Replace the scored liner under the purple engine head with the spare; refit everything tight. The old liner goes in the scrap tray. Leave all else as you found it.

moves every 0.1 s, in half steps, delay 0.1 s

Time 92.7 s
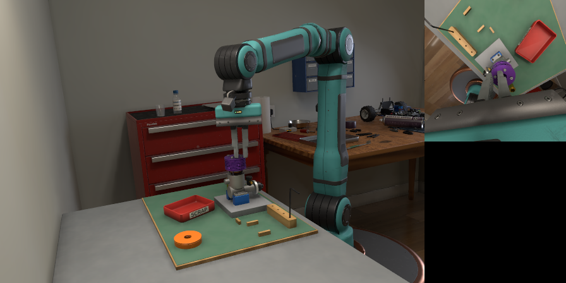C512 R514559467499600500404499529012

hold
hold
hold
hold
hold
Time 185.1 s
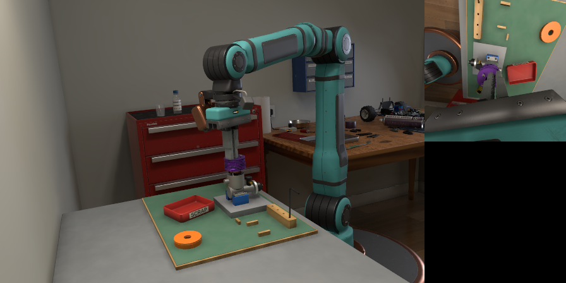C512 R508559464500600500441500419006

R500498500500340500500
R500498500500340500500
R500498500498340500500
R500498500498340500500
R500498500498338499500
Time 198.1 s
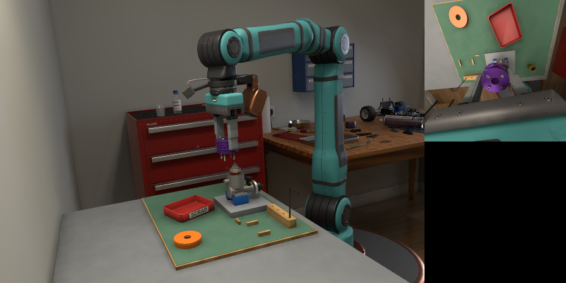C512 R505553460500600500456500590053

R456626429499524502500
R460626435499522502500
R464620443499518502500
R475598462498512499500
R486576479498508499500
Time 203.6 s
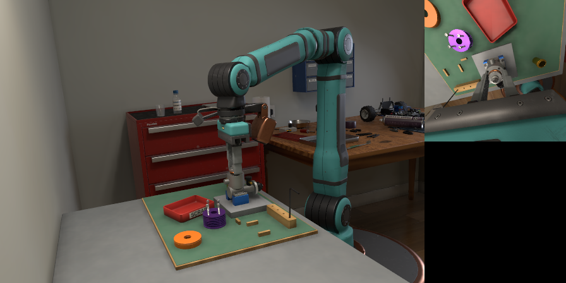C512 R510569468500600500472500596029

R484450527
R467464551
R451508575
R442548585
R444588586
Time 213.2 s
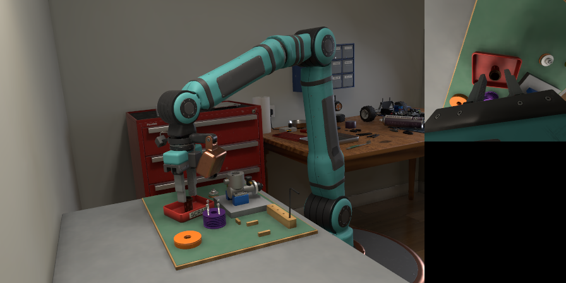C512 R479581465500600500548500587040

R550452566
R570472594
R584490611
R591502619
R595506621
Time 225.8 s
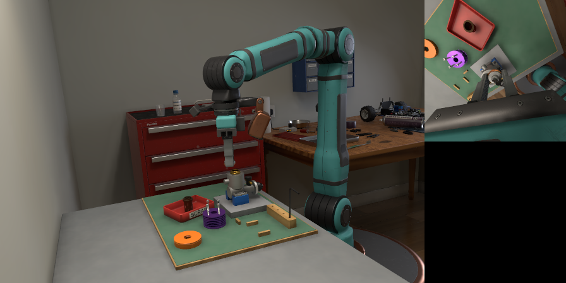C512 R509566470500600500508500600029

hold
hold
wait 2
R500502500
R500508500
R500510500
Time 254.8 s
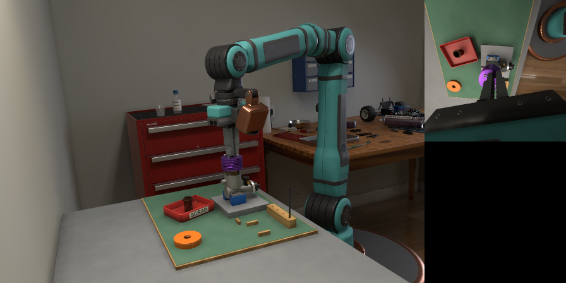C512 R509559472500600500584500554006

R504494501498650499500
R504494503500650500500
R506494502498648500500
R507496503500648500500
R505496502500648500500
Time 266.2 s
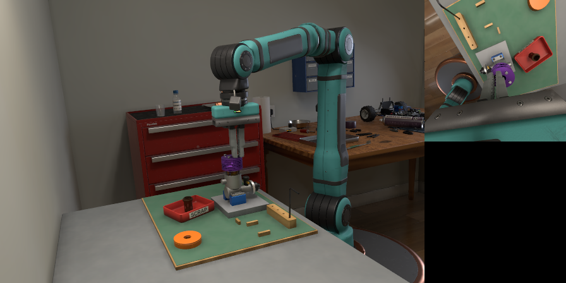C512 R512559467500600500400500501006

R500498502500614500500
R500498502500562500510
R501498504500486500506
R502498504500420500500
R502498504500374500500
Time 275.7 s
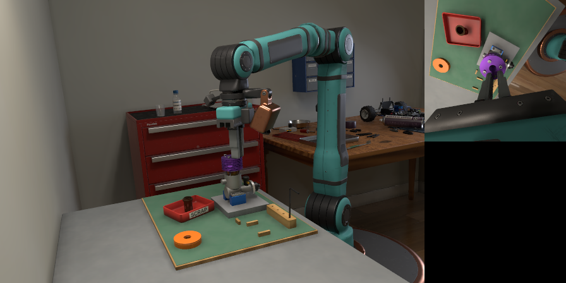C512 R512559467500600500531501595012

R501498502502340499500
R502498502502348500500
R502498502502386500500
R502498501500430500500
hold
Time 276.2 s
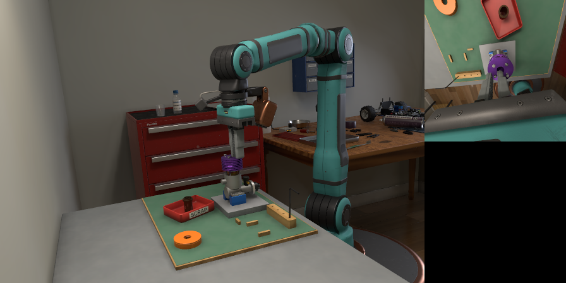C512 R512559467500600500448500585012

hold
hold
hold
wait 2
R501496503500546500489
R501496503500594500500
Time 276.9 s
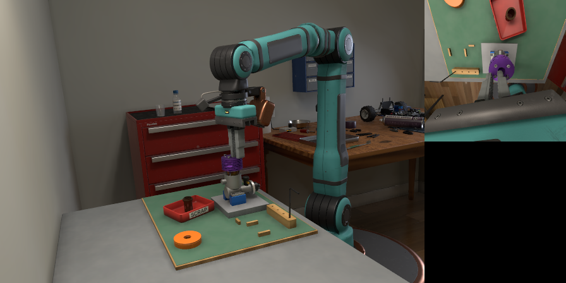C512 R512559467500600500443500582012

R501496503500634500500
R502496501499652502500
R502496501499658502500
R502496502500660500500
R502496502498660500500
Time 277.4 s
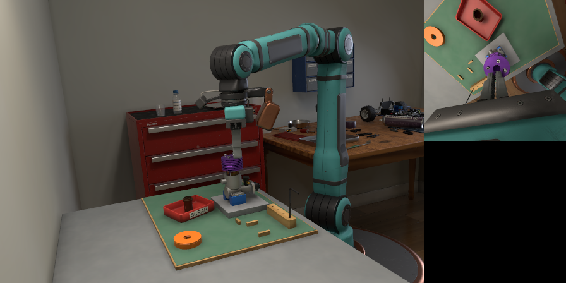C512 R512559467500600500525500597006

R503496501498660501500
R503496501498660501500
R503496500500660500500
R502496501500662500500
R500496500500662500500
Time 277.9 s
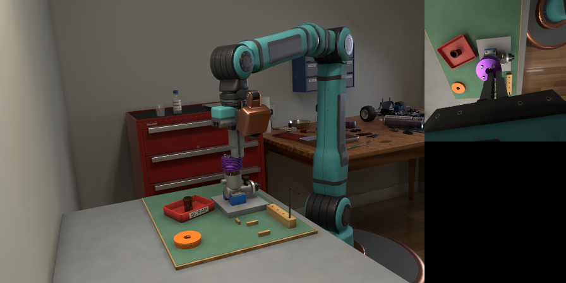C512 R512559467500600500596500528006

R500496500498662500500
R500496500498660500500
R500496500498660500500
R500496500500660500500
R500496500500662500500
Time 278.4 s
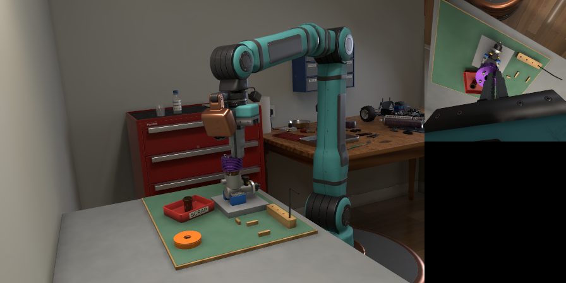C512 R513559467500600500573500432006

R500496500500662500500
R500496500500662500500
R500496500500660500500
R500496500500660500500
R500496502500660502500
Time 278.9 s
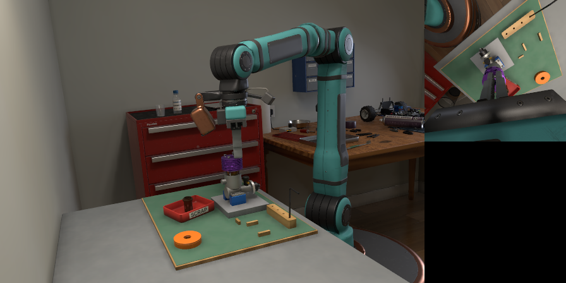C512 R513559467500600500478500403006

R501496502500662500500
R499496503500662500500
R500496503500660500500
R500496503500660500500
R501496503500660500500
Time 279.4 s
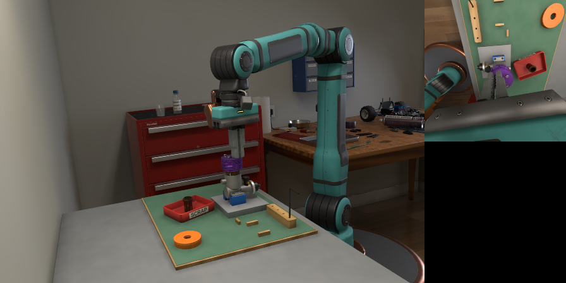C512 R512559467500600500405500470006

R500496502500654500500
R500496502500616500500
R500496502500562500510
R501496502500484500506
R501498502500420500500
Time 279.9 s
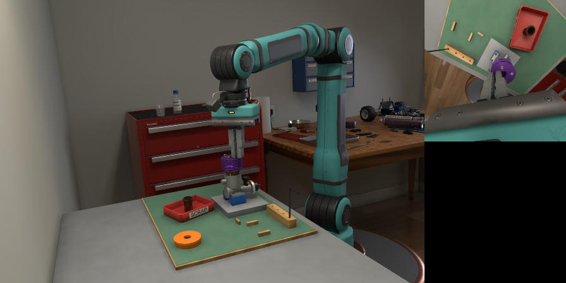C512 R512559467500600500411500546016

R501498502500374500500
R503498501500352500500
R502498502500342500500
R502498502500340500500
R502498502500340500500
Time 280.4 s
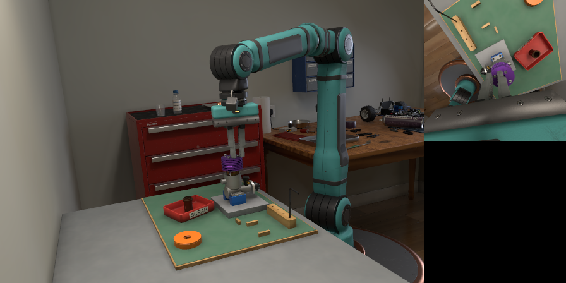C512 R512559467500600500405500467012

R501498503500340500500
R502498501500340500500
R501498502498340501500
R503498501498340501500
R503498501498338501500
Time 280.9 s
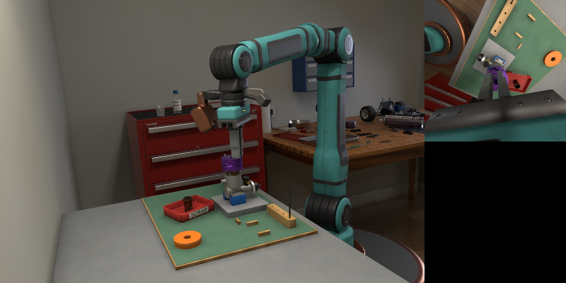C512 R512559467500600500480500402012

R502498502500338500500
R502498502500338500500
R501498503500340500500
R501496503500340500500
R500496503500340500500
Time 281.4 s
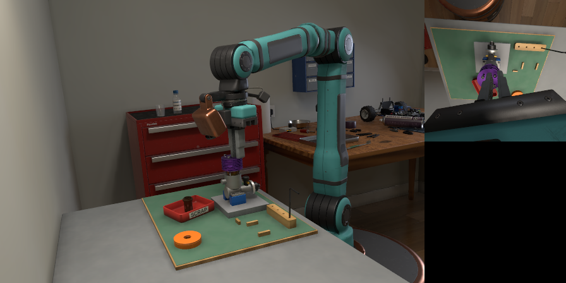C512 R512559467500600500575500434012

R501496502500340500500
R501498502500340500500
R502498502500340500500
R502498502500340500500
R502498502500338500500
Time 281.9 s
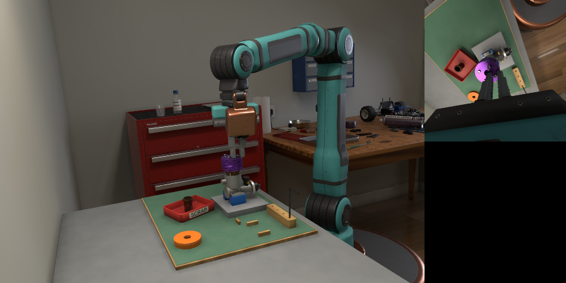C512 R512559467500600500595500530012

R501498503500338500500
R502498501500340500500
R501498501500340500500
R501498502500340500500
R501498502500340500500
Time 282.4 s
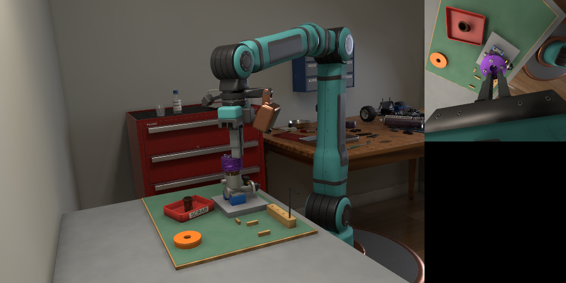C512 R512559467500600500522500598012

R500498502500346500500
R502498502502386500500
R502498501502430501500
hold
hold
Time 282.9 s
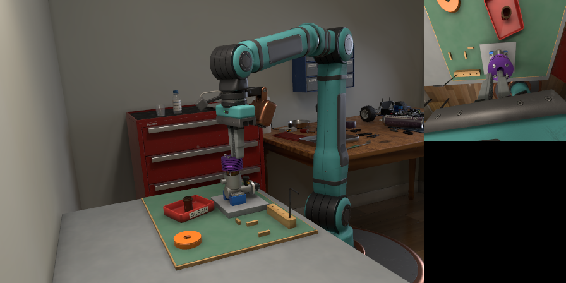C512 R512559467500600500446500584012

hold
hold
R501498503500546500489
R501498503500594500500
R502498501498634499500
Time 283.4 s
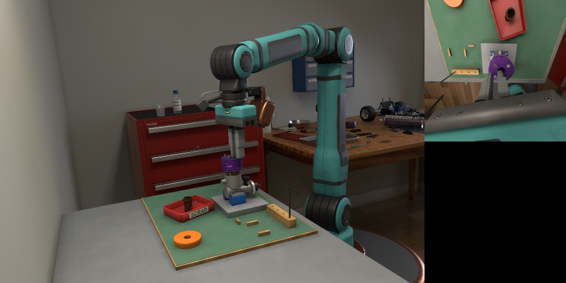C512 R512559467500600500450500587006

R502498501498652499500
R502498501498658499500
R502498502500660500500
R502498502498660500500
R503496501498660501500
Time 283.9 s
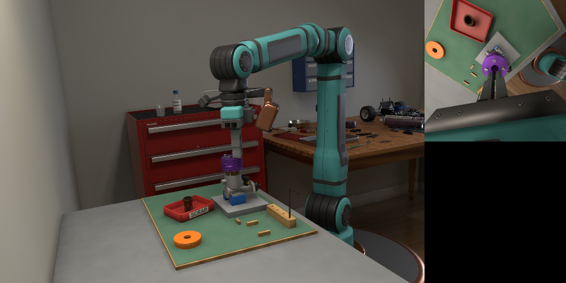C512 R512559467500600500544500590006

R501496502498660501500
R501496501499660501500
R502496501500660500500
R502496501500660500500
R502496500500660500500
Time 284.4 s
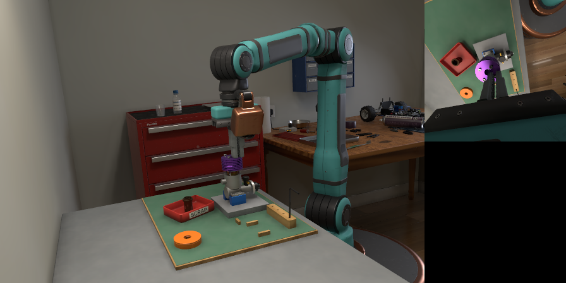C512 R512559467500600500600500508006

R500496500500662500500
R500496500500662500500
R500496500500662500500
R500496500498660501500
R500496500499660502500
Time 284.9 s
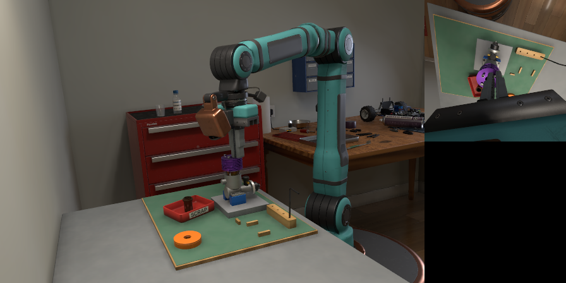C512 R513559467500600500557500418006

R500496500499660502500
R500496500500662500500
R500496502500662500500
R500496502500662500500
R501496502500660500500
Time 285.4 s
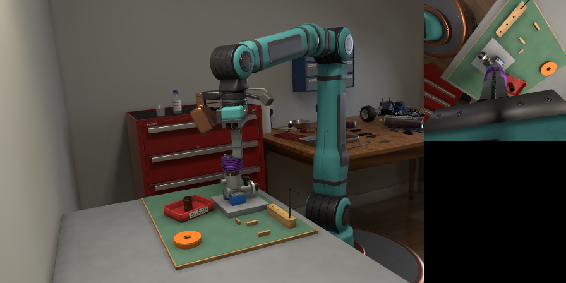C512 R512559467500600500458500409005

R501496502500660500500
R501496501500660500500
R500496503500660500500
R501496503500662500500
R502496502500654500500
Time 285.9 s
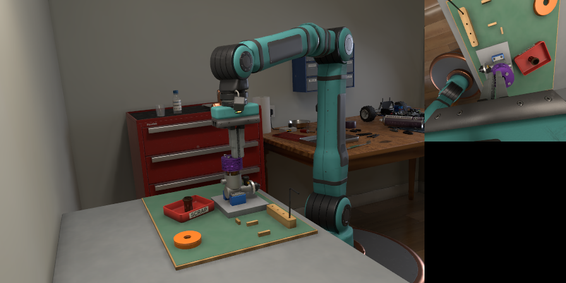C512 R512559467500600500400500490005

R500496502500616500500
hold
hold
R501496502
hold
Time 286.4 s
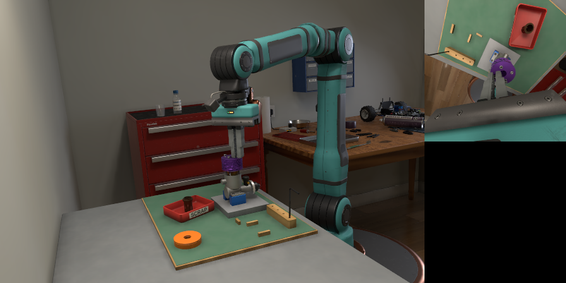C512 R512559467500600500413500549005

hold
hold
hold
R501496502498500501510
R501496502498500501506
hold
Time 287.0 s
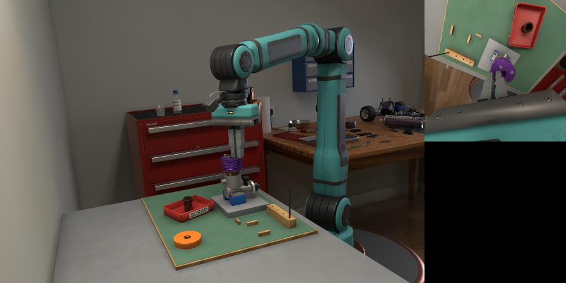C512 R512559467500600500413500549014

R501498502500500500500
R501492502
R501472502500498500500
R501456502500484500500
R501452502500448500500
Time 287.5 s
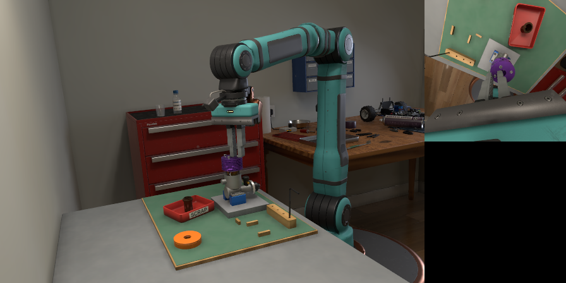C512 R512557467500600500413500549011

R500462500500410500500
R497474499500380500500
R497484499500364500500
R496490501500358500500
R496492500500356502500
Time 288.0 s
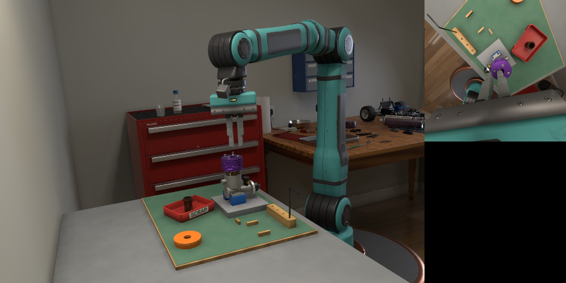C512 R512552467500600500401500489011

R496494501500356502500
R497496501499356502500
R497498501500356500500
R497498500500354500500
R497498500500354500500
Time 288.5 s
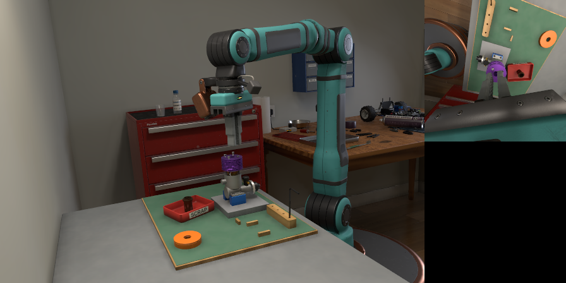C512 R511551466500600500442500419011

R496498500500354500500
R496500499500356500500
R496500500500356502500
R496500499500356502500
R497500501500354500500
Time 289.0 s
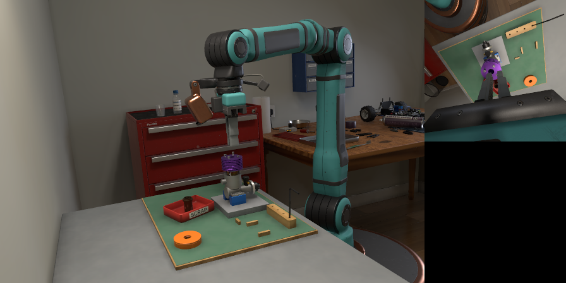C512 R510551466500600500540500408011

R497502501500354500500
R497502500500354500500
R497502500499356498500
R496502500500356500500
R496502499500356500500
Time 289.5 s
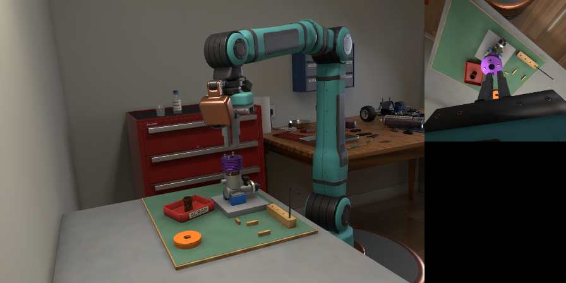C512 R509552466500600500598500479011

R496502498500354500500
R496502500500354500500
R496502499500354500500
R496502500500356500500
R497502500500356500500
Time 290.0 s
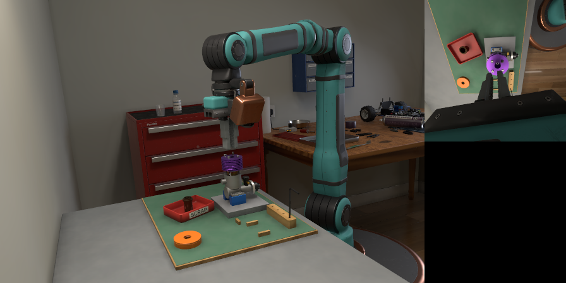C512 R508553465500600500575500567011

R497502500500356500500
R497502499500356500500
R496502500500356500500
R496502501500364500500
R498502500500384500500
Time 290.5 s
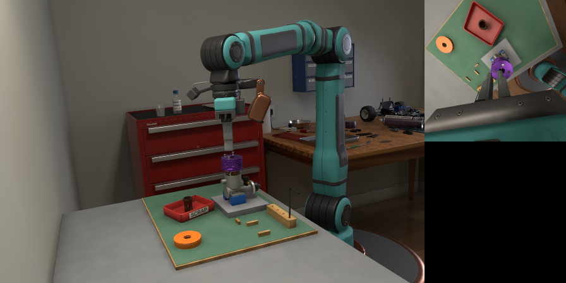C512 R507554465500600499491501600011

R500500502502412500500
R500500500502446501500
hold
hold
R501498503499496502500
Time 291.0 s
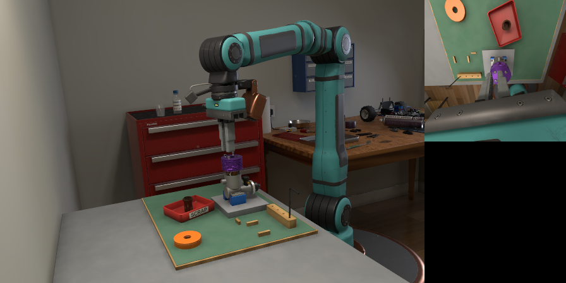C512 R506554465500600500446500584011

hold
hold
hold
R502506501
R502516501
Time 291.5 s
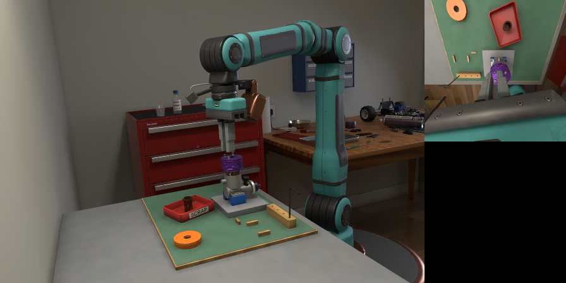C512 R506554465500600500445500584011

R502524501
R502526501
hold
R503510502
hold
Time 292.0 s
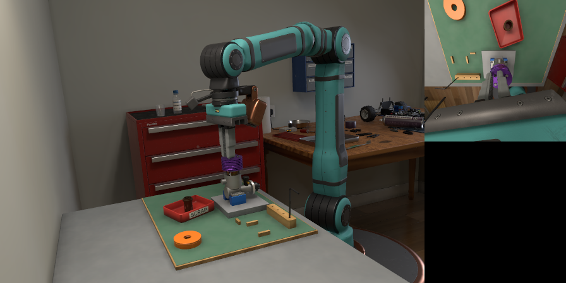C512 R506558465500600500445500584011

hold
hold
R501498503500500500489
hold
hold
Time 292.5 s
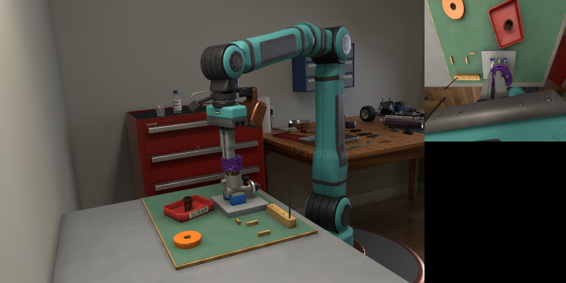C512 R507559465500600500445500584006

hold
hold
hold
R502498501500546500500
R502498501500592500500
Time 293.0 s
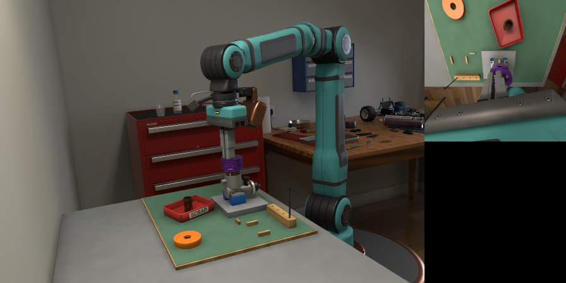C512 R507559465500600500448500585005

R502498501498634499500
R502498501498652499500
R500498500498658500500
R500498502498660500500
R500498502498660500500
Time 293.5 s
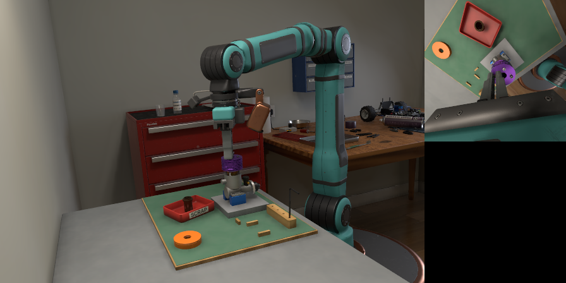C512 R507559465500600500537500593005

R501498502498660501500
R501498502500660500500
R501498501500660500500
R500498500500660500500
R500498500499660502500
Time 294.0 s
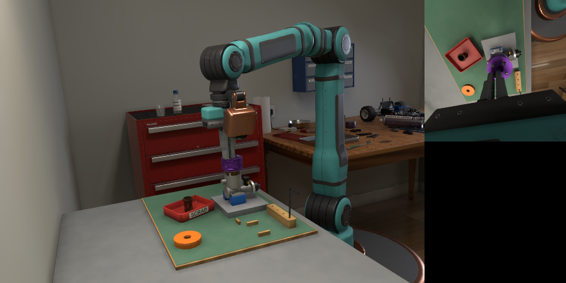C512 R507559465500600500599500516005

R500498500500660502500
R500498500498660502500
R500498500499660502500
R500498500498662501500
R500498500498662501500
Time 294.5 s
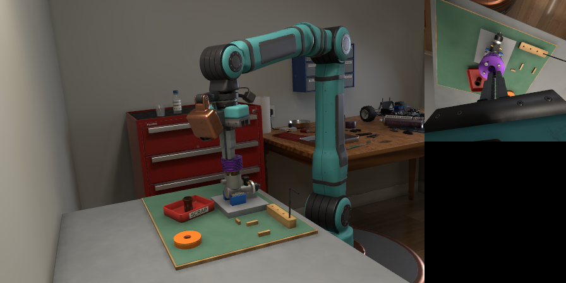C512 R507559465500600500564500423005

R500498500500662500500
R500498500500660500500
R499498502500660500500
R500498502500660500500
R500498502500660502500
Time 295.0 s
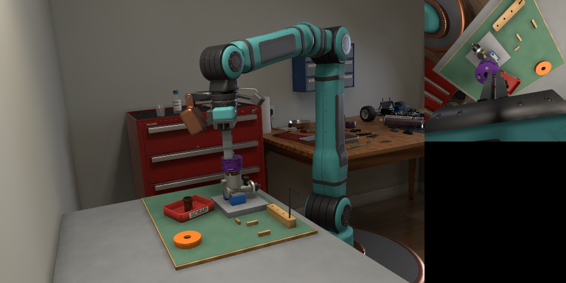C512 R507559465501600500465500406005

R501498502501660502500
R501498502500660500500
R501498501500660500500
R500498500500662500500
R499498502500662500500
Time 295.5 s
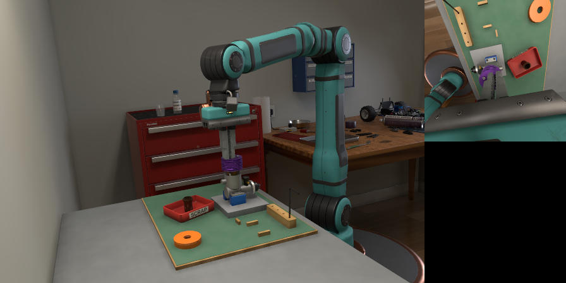C512 R507559465500600500402500482005

R500498502500654500500
R500498502500614500500
R500498502500562500510
R501498502500484500506
R501498502500420500500
